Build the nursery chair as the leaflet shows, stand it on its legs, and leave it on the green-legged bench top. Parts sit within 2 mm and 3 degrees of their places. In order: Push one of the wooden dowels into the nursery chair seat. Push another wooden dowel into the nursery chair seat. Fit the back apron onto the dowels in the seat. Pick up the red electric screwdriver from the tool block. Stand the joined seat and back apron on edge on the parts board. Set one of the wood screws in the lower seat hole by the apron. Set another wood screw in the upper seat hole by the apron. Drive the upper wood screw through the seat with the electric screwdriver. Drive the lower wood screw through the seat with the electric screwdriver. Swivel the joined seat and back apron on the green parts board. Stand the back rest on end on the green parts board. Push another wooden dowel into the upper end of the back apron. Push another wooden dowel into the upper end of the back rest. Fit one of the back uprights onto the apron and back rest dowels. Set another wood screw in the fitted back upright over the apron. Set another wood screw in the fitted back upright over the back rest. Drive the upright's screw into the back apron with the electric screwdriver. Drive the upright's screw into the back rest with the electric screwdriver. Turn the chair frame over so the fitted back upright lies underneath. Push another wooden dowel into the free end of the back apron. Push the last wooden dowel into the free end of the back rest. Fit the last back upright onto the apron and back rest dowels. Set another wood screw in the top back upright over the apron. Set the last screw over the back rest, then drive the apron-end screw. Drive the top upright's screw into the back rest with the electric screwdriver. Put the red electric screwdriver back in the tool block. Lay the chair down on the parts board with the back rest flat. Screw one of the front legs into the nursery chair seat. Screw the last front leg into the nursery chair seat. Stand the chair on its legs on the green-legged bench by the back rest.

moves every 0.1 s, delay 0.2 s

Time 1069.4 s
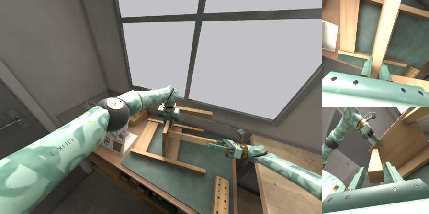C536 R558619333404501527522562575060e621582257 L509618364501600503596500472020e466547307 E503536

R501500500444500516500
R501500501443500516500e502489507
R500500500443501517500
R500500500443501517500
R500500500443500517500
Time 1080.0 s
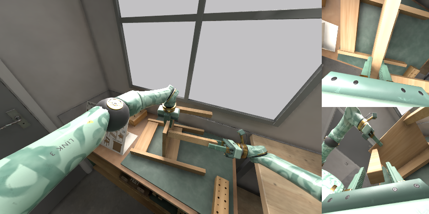C536 R558619333404501527524552582060e621583256 L509618364501600503596500472020e466547307 E503536

R500500500477500507500
R500500500455500514500
R500500500444500517500e503489507
R500500500443500517500
R500500500443500517500
R500500500444500517500
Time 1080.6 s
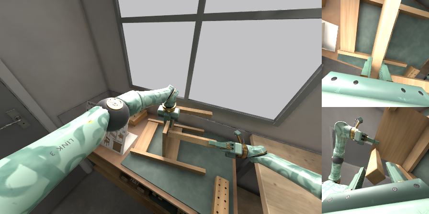C536 R558619333404501527513589544060e621581258 L509618364501600503596500472020e466547307 E503536

R500499501444500516500
R501499501443500516500
R500499500443500517500
R500500500443500517500e501490507
R500500500444500517500
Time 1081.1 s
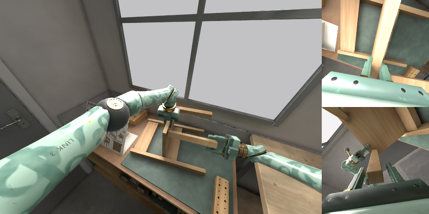C536 R558619333404501527486583446060e622577261 L509619364501600503596500472020e466548307 E503536

R501500501444500517500
R500500500443500517500
R500500500443500517500
R500500500444500517500e500490508
R500499500444500517500
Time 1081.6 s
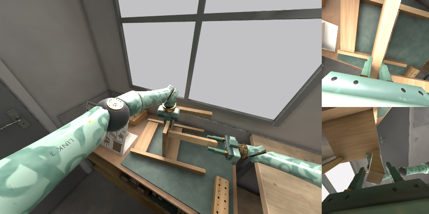C536 R558619333404500527473490404060e622573264 L509619365501600503596500472020e466548307 E503536

R500499501444500517500
R500500500444500517500
R500500500444500517500
R499500500443500517500
R499500501443499517500e496490511
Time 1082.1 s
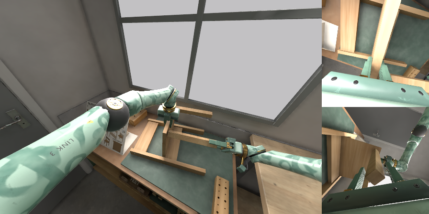C536 R558619333404501528489408462060e622568267 L509618364501600503596500472020e466547307 E503536

R499500501447500516460
R500499501466500510460
R500500499487500504460
R501499500499500501490
R501499500504500499490
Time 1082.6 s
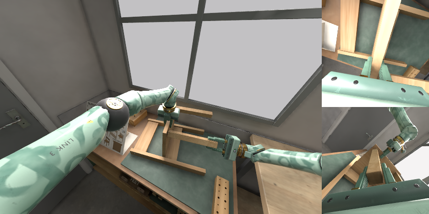C536 R558619333404502527513414549031e621564271 L509618364501600503596500472020e466547307 E503536

R501499500523500493490
R500499499544500487500
R501500499554499484500
R501500499556499483500e501507494
R501500499557499483500
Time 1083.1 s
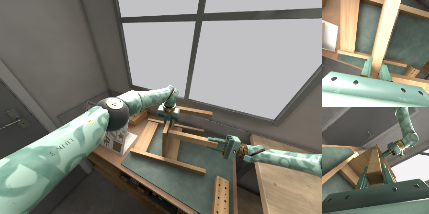C536 R558619333404501528505402521032e622565270 L509618364501600503596500472020e466547307 E503536

R501500499557499483500
R501500499557499482500
R501500499556500482500
R501500499556500482500
R501501499556500482500
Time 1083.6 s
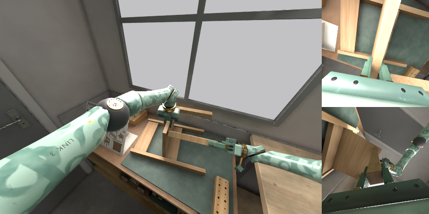C536 R558619334404500527479434428032e622570266 L509619364501600503596500472020e466548307 E503536

R501501499557500482500e500505495
R501501499557500482500
R501500500556500482500
R501501500556500482500
R501501500556500482500
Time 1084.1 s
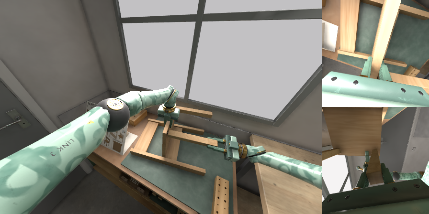C536 R558619333404500527475534409032e622574263 L509619364501600503596500472020e466548307 E503536

R501501499556500482500
R501500499557501482500
R501501499557501482500e501505494
R501500500556500483500
R501500500556500483500
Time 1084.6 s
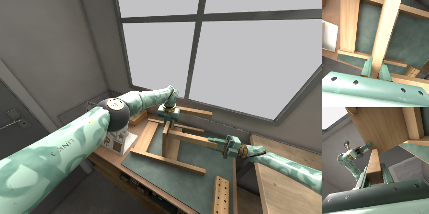C536 R558619333404500526496599485032e622579259 L509619364501600503596500472020e466548307 E503536

R500500500556500483500
R500500499553500484528
R500500499534500490500
R500500500513500496500
hold
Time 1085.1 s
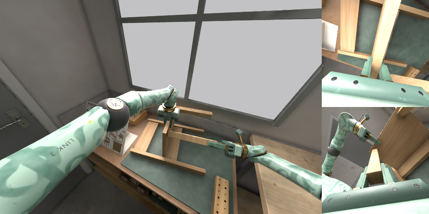C536 R558619334404501527522562575034e620583256 L509619364501600503596500472020e466548307 E503536

hold
hold
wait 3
R500499499
hold
hold
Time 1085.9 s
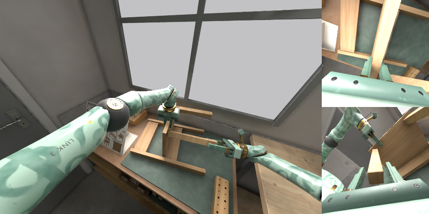C536 R558619334404501527524552582060e620583256 L509619365501600503596500472020e466548307 E503536

hold
R500500500478500507500
R500500500455500514500
R500500500444500516500e503490507
R500500501443500516500
R500500501443500517500
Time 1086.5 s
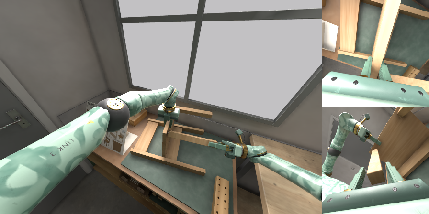C536 R558619333404501527518577562060e621582257 L509619364501600503596500472020e466548307 E503536

R500500500443501517500
R500500500443500516500
R500499500444500517500e503489507
R500499500444500517500
R501500500443500516500
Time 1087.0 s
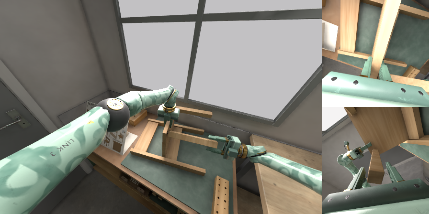C536 R558619333404501527491593464060e622578260 L509619365501600503596500472020e466548307 E503536

R500500500443500516500
R500500500444500517500
R500499500444500517500
R500499501444500517500
R500500501443500517500e499490508
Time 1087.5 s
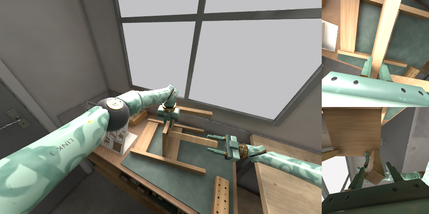C536 R558619333404501527473512404060e623573263 L509618364501600503596500472020e466547307 E503536

R499500500443500517500
R500499500444500517500
R500500500444500517500
R500500500443500517500
R500500500443500517500e497489511
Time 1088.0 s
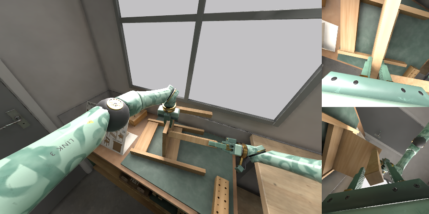C536 R558619333404501527484419444060e622569267 L509619364501600503596500472020e466548307 E503536

R500500500443500517500
R500499501447500516460
R500500500467500510460
R500500500487500504460
R500499500498500501490
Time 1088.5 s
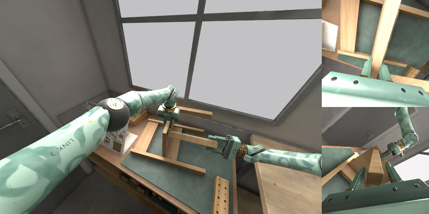C536 R558619333404501527510409541042e621564271 L509619364501600503596500472020e466548307 E503536

R500499501504500499490
R500499501523500493490
R500499500544500487500
R500500500555500484500
R500500500557500483500
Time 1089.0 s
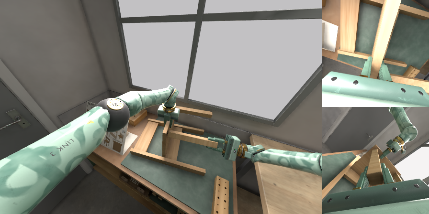C536 R558619333404501527510409540032e621564271 L509619365501600503596500472020e466548307 E503536

R500500500556500483500
R500499500556500483500
R500499500556500483500e501506495
R500499500557500483500
R500499500557500483500
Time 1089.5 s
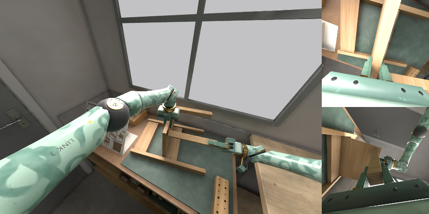C536 R558619333404501527483419443032e622570266 L509619365501600503596500472020e466548307 E503536

R500500500557500483500
R499500499556500483500
R499499499556500483500
R499499499556500483500
R500500500557499483500e499506496
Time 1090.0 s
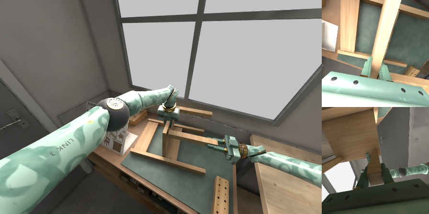C536 R558619333404500527473513405032e622574263 L509619364501600503596500472020e466548307 E503536

R499500499557499483500
R499500499557500483500
R499500498556500483500
R499500499556500483500
R499500499556499483500
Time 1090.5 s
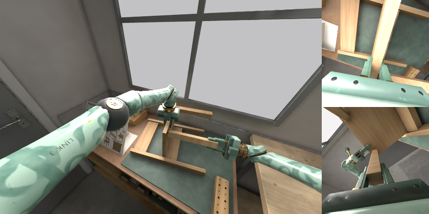C536 R558619333404501527491594466032e622578260 L509618364501600503596500472020e466547307 E503536

R499500499557499483500e498506496
R499501498557500483500
R499501498553500484528
R499501499533499490500
R499500499513499496500
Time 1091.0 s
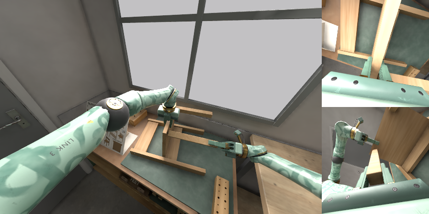C536 R558619333404501527518576562032e621582257 L509618364501600503596500472020e466547307 E503536

hold
R500500500
hold
hold
hold
R500500500477500507500
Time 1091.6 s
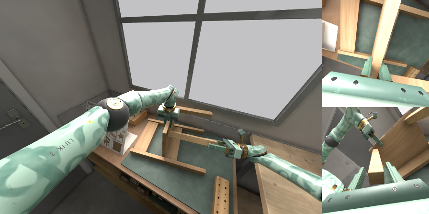C536 R558619333404501527523552582060e621583256 L509618364501600503596500472020e466547307 E503536

R500500500454500513500
R501500500444500516500
R500499500443501517500e503489507
R500499500443501517500
R500500500443500517500
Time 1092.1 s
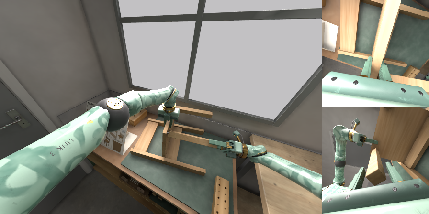C536 R558619333404501526511593535060e621581257 L509618364501600503596500472020e466547307 E503536

R500500500443500517500
R500500501444500517500
R500499501444500516500
R500500500443500516500
R500500500443500517500e502489508
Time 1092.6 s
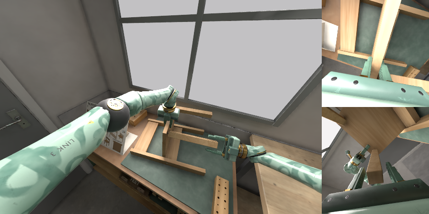C536 R558620333404500527483577438060e622577260 L509619365501600503596500472020e466548307 E503536

R500500500443500517500
R500499501444500517500
R500499500444500517500
R500500500444500517500
R500500500443500517500
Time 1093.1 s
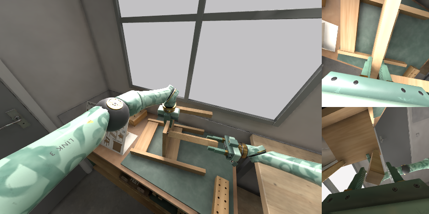C536 R558619333404501527473480406060e623572264 L509618364501600503596500472020e466547307 E503536

R500500500443500517500
R500499500444500517500e498490509
R500499500444500517500
R500500501444500517500
R499500501443500517500
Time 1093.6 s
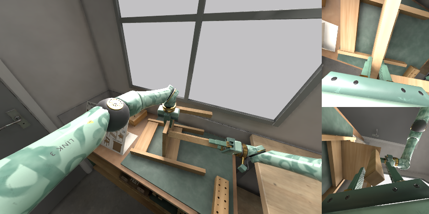C536 R558619333404501527491405472060e622568267 L509619365501600503596500472020e466548307 E503536

R499499501447500516460
R500500500466500510460
R500500499487500504460
R500499500499500501468
R500499500504500499500
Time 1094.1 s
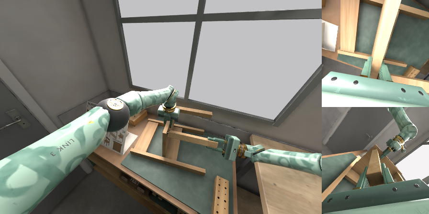C536 R558620333404501527513415551032e621564271 L509619365501600503596500472020e466548307 E503536

R500499500523500493500
R500500500544500487500e502505495
R500500500555500484500
R500499500556500483500
R500499500557500483500
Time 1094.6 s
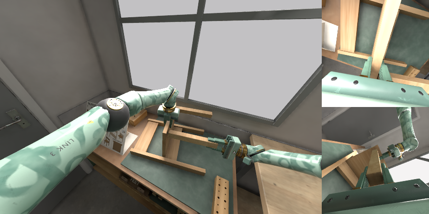C536 R558619333404501527503401512032e621565270 L509618364501600503596500472020e466547307 E503536

R500500500557500483500
R500500500557500483500
R500499499556500483500
R500499499556500483500e501505494
R500500499556500483500
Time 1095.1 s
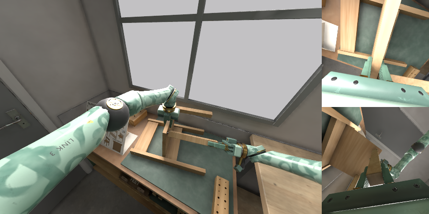C536 R558619333404501527477442421032e622570266 L509618364501600503596500472020e466547307 E503536

R500500500557499483500
R500500499557499483500
R500500499557500483500
R500500499556500483500
R500500499556499483500
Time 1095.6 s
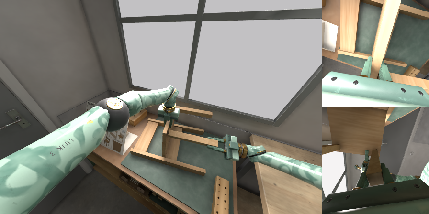C536 R558619333404501527476544414032e622574262 L509619364501600503596500472020e466547307 E503536

R500500499556499483500e499505496
R500500499557499483500
R500500499557499483500
R500500499557500483500
R500500498556500483500
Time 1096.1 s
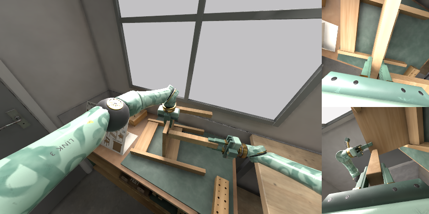C536 R558619334404501527500600496032e622579259 L509619364501600503596500472020e466548307 E503536

R500500499556499483500
R500500499553499484528e498505497
R500500499534499490500
R500500499513499496500
R500500500502500499500
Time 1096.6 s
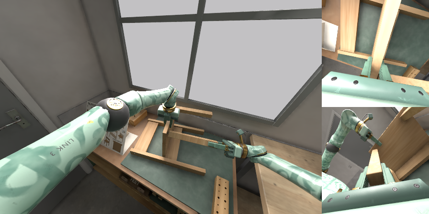C536 R558619333404501527523556579050e621583256 L509619364501600503596500472020e466548307 E503536

hold
hold
hold
R500500500477500507500
R500500500454500514500
R500499500444500517500
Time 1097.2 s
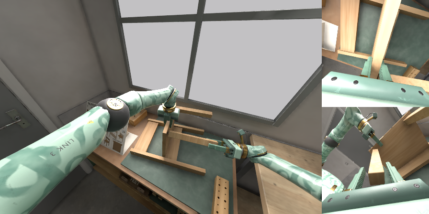C536 R558619333404501527524552582060e621583256 L509619365501600503596500472020e466548307 E503536

R500499500443500517500
R500500500443500516500
R500500500443500516500
R500499501444500517500e502490508
R500499501444500517500
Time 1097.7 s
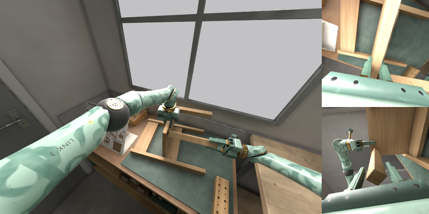C536 R558619333404501527502600504060e622580258 L509619364501600503596500472020e466548307 E503536

R500500500443500517500
R500500500443500517500
R500500500443500517500
R500500500444500516500
R500500500444500516500e501489508
